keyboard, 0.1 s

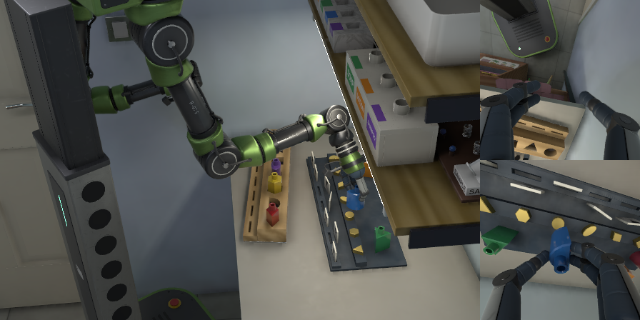R 272 1195 1468, 19 98 8, -37 0 93, 26, tips 0 -23 145, 12 21 147, -12 19 147. L -220 1169 1812, 0 100 0, -19 -1 98, 60, tips 0 39 145, 12 -38 146, -12 -38 146. Base. Camera 2108, -3 59 81, 100 5 0

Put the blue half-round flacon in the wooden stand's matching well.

R> a13 r2 w2 q4 x15
